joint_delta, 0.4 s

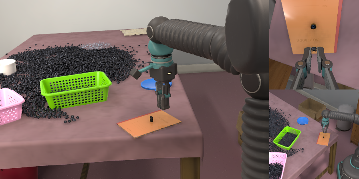R joints 17 -4 94 -1 90 89, 440 -118 53, 0 -1 -100, 96 -27 0, 11. Torso joints 109. Camera -177 614 465, 67 -66 -35, -72 -69 -6

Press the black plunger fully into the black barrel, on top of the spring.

R600508503673519405496
